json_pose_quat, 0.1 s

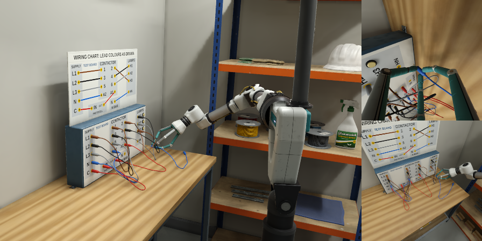R 591 -617 907, 71 31 -63, -66 63 -42, 14, tips 0 -21 200, 10 2 196, -10 2 196. Base. Camera 269 1229 1525, 10 -97 -24, -99 -11 5
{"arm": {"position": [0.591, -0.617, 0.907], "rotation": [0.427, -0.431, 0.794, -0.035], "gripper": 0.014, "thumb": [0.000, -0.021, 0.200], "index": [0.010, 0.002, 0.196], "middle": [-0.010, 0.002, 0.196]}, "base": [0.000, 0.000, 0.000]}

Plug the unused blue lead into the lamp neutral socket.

{"arm": {"position": [0.621, -0.616, 0.915], "rotation": [0.494, -0.408, 0.767, 0.028], "gripper": 0.000, "thumb": [0.000, -0.020, 0.200], "index": [-0.005, 0.001, 0.191], "middle": [0.004, 0.001, 0.192]}}
